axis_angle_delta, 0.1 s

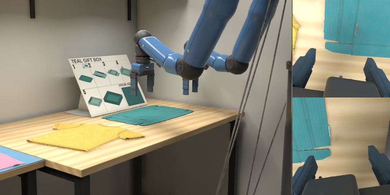R 515 -409 93, 0 0 -100, 0 -100 0, 94. L 550 -4 142, 6 -7 -100, -19 -98 5, 89. Base. Camera -401 1498 414, 52 -84 -17, -85 -53 0

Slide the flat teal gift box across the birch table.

right position: 0.0 0.0 0.0
left position: 1.0 -1.1 -0.2; rotation: -0.26 -0.31 -0.91 7.7; gripper: 8.5
